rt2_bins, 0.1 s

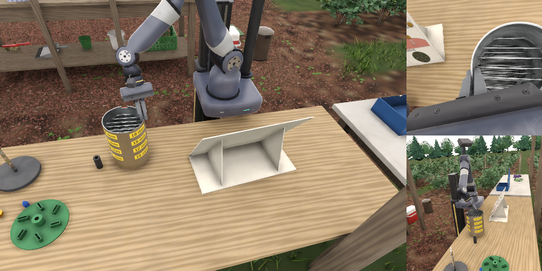R 261 -380 195, 49 11 -87, 24 -97 1, 4. Base. Camera 994 -352 835, -67 20 -72, 23 97 5

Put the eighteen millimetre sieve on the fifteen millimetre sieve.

0 128 128 128 128 128 128 208 128 128 128
